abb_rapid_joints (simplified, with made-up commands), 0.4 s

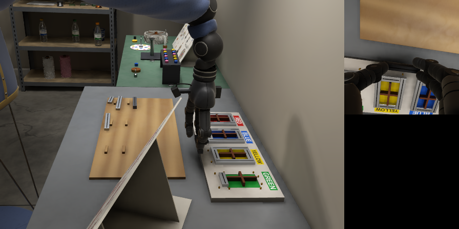R joints 114 24 -119 90 -71 24 48, 843 -120 69, -2 2 -100, -27 96 3, 52, tips 0 -38 176, 15 30 176, -15 42 178. Torso joints 529. Base. Camera 855 -1009 561, -9 90 -43, 99 12 4
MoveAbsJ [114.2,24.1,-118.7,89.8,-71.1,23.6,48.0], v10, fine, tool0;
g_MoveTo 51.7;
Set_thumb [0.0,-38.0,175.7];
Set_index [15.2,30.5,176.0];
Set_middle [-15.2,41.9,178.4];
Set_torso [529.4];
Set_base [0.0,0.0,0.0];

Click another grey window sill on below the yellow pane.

MoveAbsJ [113.4,23.0,-120.7,85.0,-70.3,24.1,44.4], v100, fine, tool0;
g_MoveTo 37.1;
Set_thumb [0.0,-30.1,173.8];
Set_index [15.2,30.1,175.9];
Set_middle [-15.2,30.7,176.1];
Set_torso [530.3];
Set_base [-0.2,0.0,0.0];
